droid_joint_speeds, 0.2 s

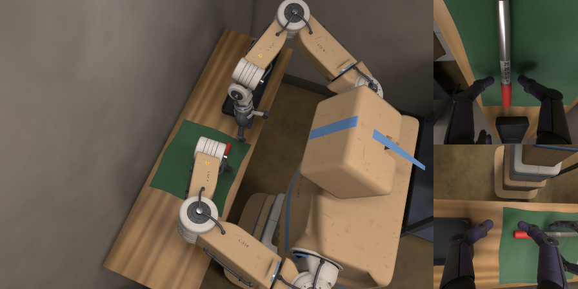R joints 113 28 -113 114 -66 22 86, 317 -190 85, -17 9 -98, 1 100 9, 44, tips 0 -31 146, 0 30 146. L joints 95 -7 -103 79 -63 7 -3, 370 -51 31, 0 -25 -97, 100 0 0, 42, tips 0 30 146, 0 -29 146. Torso joints 495. Base. Camera 198 368 1179, 17 -39 -90, -93 -38 -1

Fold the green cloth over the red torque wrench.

[-0.07, -0.11, 0.01, -0.01, 0.02, -0.08, 0.09, 0.65, 0.000, 0.000, 0.000, 0.000, 0.000, 0.000, 0.13, 0.01, 0.32, 0.14, -0.49, -0.04, 1.10, 0.66, 0.000, 0.000, 0.000, 0.000, 0.000, 0.000, 0.000, 0.000, 0.000, 0.00]
